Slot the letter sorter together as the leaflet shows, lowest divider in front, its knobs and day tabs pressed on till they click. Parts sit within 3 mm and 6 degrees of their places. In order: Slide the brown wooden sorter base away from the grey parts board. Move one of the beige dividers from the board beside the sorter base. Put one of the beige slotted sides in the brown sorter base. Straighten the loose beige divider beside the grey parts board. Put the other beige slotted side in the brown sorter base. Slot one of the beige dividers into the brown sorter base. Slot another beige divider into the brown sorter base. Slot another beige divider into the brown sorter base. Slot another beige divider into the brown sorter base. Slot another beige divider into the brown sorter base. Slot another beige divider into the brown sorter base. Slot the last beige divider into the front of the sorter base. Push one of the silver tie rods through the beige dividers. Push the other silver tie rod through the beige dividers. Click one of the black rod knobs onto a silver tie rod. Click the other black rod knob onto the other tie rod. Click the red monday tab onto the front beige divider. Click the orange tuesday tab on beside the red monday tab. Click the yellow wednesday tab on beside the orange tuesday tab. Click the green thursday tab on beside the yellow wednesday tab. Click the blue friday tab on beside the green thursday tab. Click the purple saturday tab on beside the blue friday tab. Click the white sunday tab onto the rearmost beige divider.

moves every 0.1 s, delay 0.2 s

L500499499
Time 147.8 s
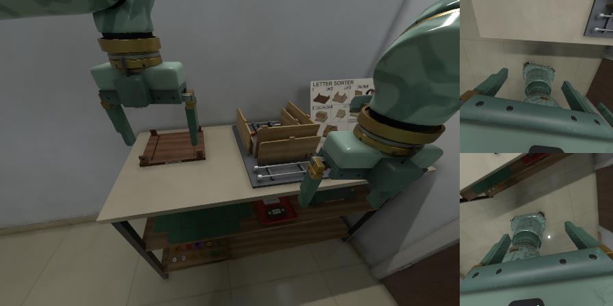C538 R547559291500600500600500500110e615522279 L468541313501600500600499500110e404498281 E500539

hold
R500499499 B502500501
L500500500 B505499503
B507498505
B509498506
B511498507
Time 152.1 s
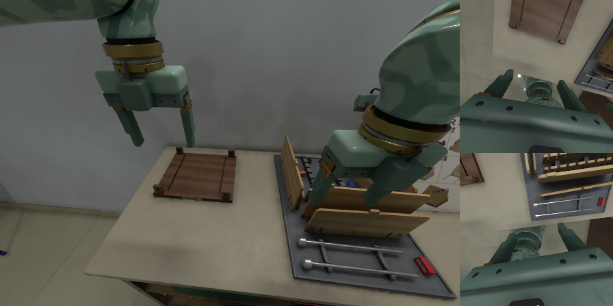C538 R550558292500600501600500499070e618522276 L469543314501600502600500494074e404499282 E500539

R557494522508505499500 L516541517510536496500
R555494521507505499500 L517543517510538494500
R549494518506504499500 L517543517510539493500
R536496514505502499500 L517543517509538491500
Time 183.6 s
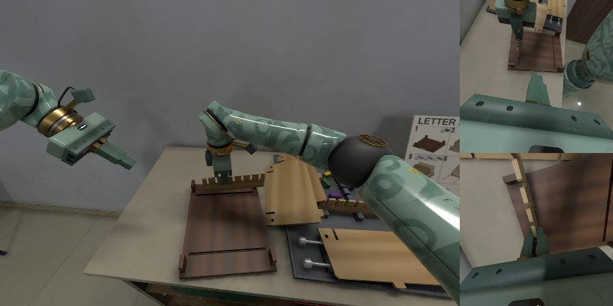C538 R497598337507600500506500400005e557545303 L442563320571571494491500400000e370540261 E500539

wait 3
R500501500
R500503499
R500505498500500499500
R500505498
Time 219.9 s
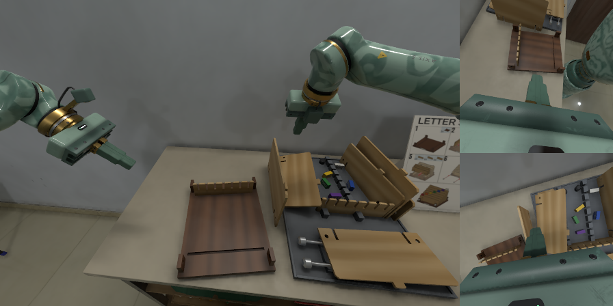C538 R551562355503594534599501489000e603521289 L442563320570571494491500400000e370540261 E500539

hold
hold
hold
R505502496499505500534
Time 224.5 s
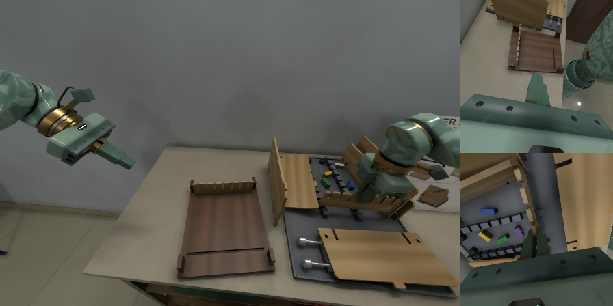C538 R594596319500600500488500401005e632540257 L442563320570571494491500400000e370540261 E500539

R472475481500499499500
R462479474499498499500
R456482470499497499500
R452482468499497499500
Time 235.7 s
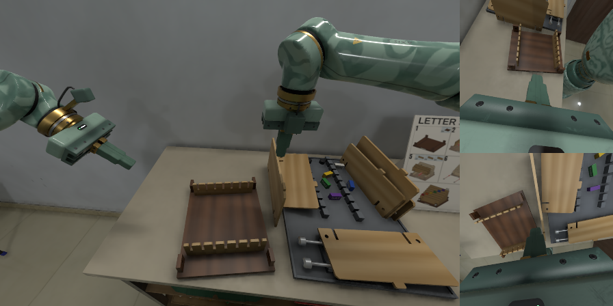C538 R531561328500600500600500496000e594515292 L442563320570571494491500400000e370540261 E500539

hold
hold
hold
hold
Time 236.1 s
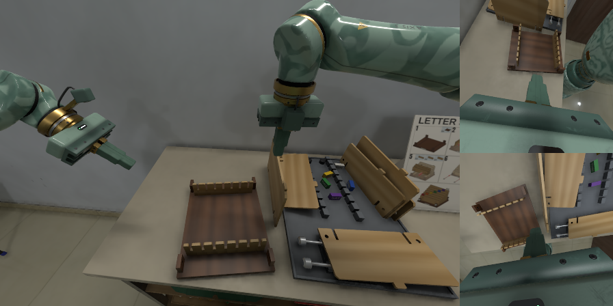C538 R529558325500600500600500498000e592512291 L442563320570571494491500400000e370539261 E500539

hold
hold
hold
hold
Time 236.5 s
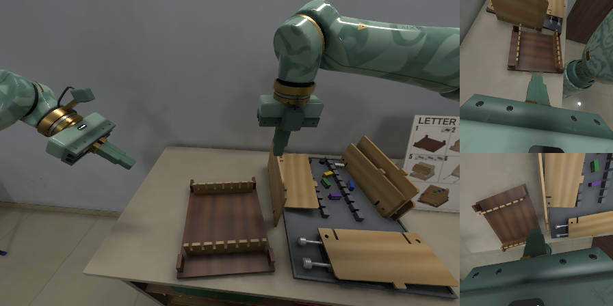C538 R529559325500600500600500497000e592512291 L442563320570571494491500400000e370539261 E500539

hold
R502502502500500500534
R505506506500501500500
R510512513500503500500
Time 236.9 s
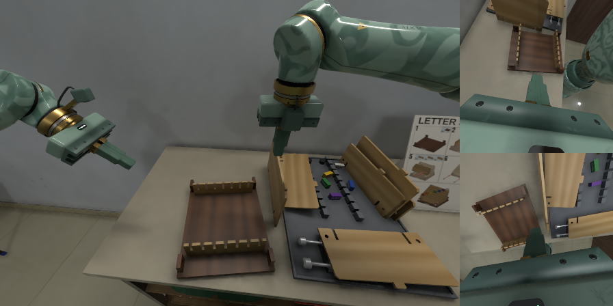C538 R529559325500600500600500498000e592512291 L442563320570571494491500400000e370539261 E500539

R514518519501504500500
R515520522501504500500
R515519521500503500500
R511515515500502500500
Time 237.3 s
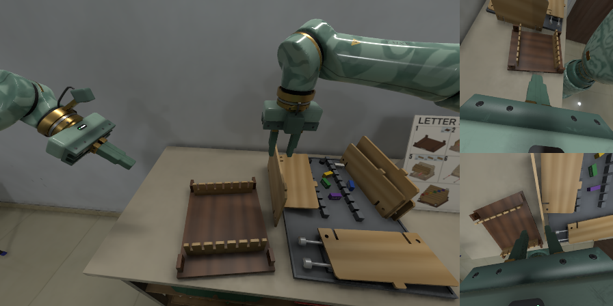C538 R533564331500600500600500493034e594515292 L442563320570571494491500400000e370539261 E500539

R507509509501502500500
R504504504
hold
hold
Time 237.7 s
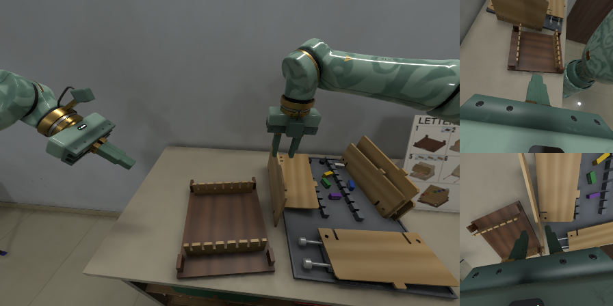C538 R537570337500600500599500490034e595519293 L442563320570571494491500400000e370539261 E500539

hold
hold
hold
R499499499
hold
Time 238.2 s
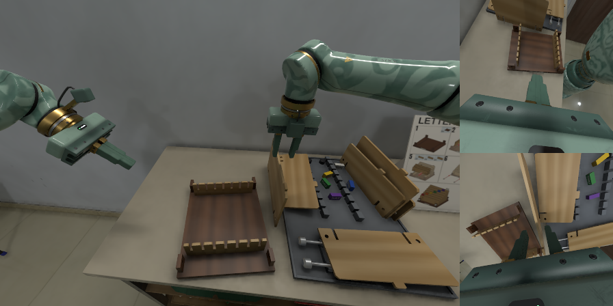C538 R537570337500600500600500490034e595519293 L442563320570571494491500400000e370539261 E500539

hold
hold
R500505500
R500512500
R501521500499500500500
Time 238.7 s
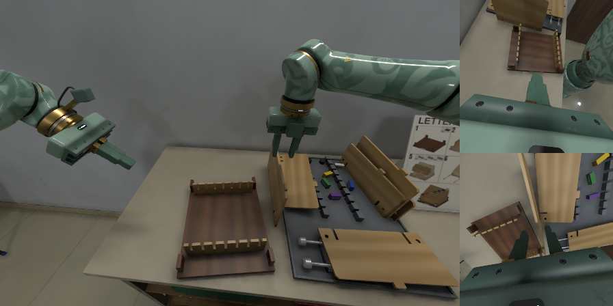C538 R537570337500600500600500490034e595519293 L442563320570571494491500400000e370539261 E500539

R501525500
R501525500
R500521499
R500517499
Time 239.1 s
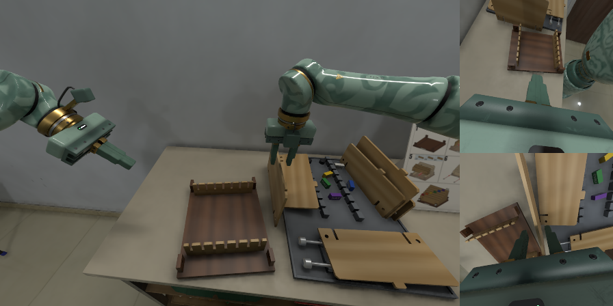C538 R537579337500600499600500490034e595523294 L442563320570571494491500400000e370539261 E500539

R500513499
R500508499
hold
hold
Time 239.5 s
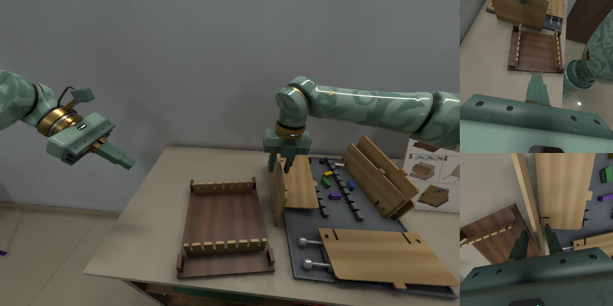C538 R537586337500600499600500490034e596527294 L442563320570571494491500400000e370539261 E500539

R500499500500500500466
hold
hold
hold
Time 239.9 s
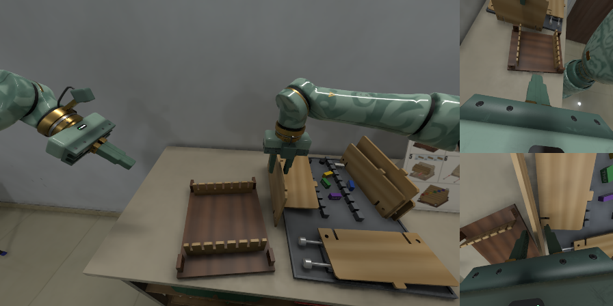C538 R537587337500600499599500490005e595528294 L442563320570571494491500400000e370539261 E500539

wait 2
R499495499
R498492500
R498490500
R498490499
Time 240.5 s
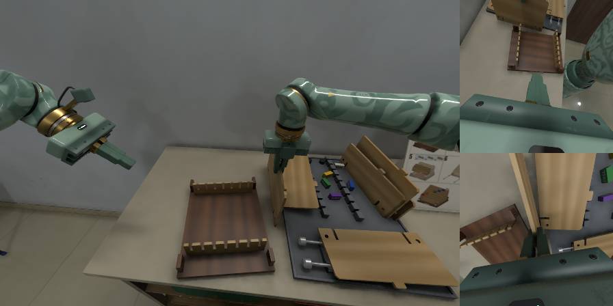C538 R537586337500600499599500490006e595527294 L442563320570571494491500400000e370539261 E500539

R498493499
hold
hold
hold
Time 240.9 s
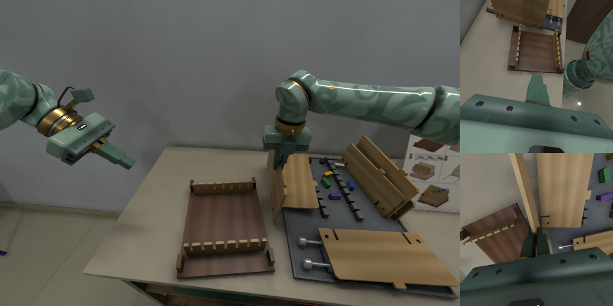C538 R536583337500600499599500490006e595525294 L442563320570571494491500400000e370539261 E500539

hold
R500493499
R500486499
R498478497501499500500
R496474493
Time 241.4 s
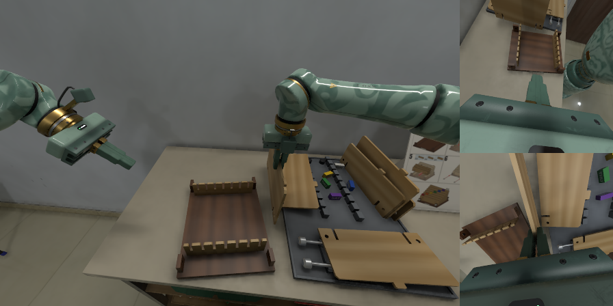C538 R536581337500600499599500490006e594525294 L442563320570571494491500400000e370539261 E500539

R491468486500498500500
R486464479499496500500
R482463474499495500500
R480466471500495500500
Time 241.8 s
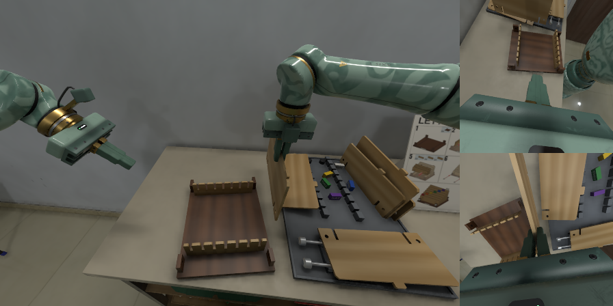C538 R534570333500600499600500492006e594519293 L442563320570571494491500400000e370539261 E500539

R477476467500495500500
R475487464499494500500e490496503
R477504467499494501500e493506506
R481517472499495501500e494512507
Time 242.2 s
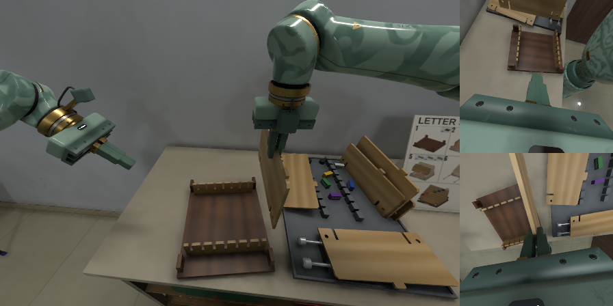C538 R523558319500600499600500501006e590511292 L442563320570571494491500400000e370539261 E500539

R489520483
R495515492
R499509497
hold
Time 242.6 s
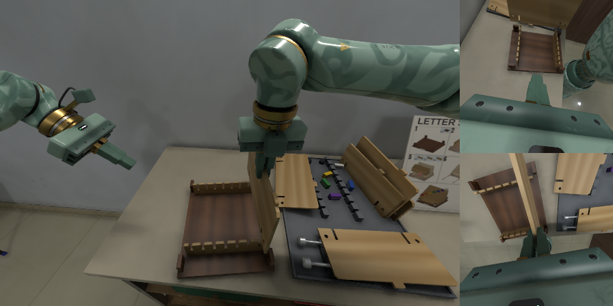C538 R518564312499600498600501505006e588515294 L442563320570571494491500400000e370540261 E500539

R500499500
hold
hold
hold
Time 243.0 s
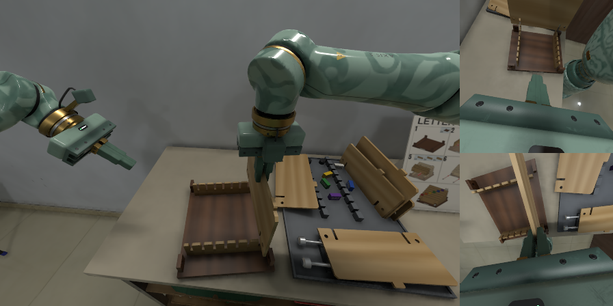C538 R518566311499600498600501505006e588516295 L442563320570571494491500400000e370540261 E500539

R500500499
R500502498501499500500
R500503498
R500504498
R500505498
R500505499501500500500
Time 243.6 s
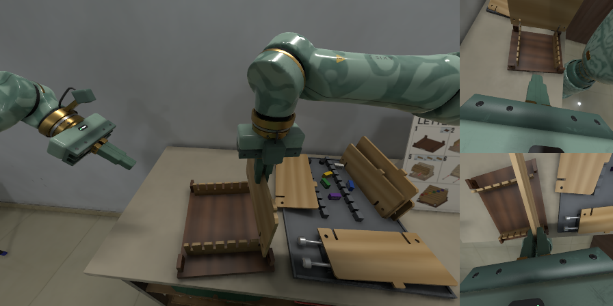C538 R518567311499600499600501506006e588517295 L442563320570571494491500400000e370540261 E500539

R500505500
R500505499
R500505499
R500505499
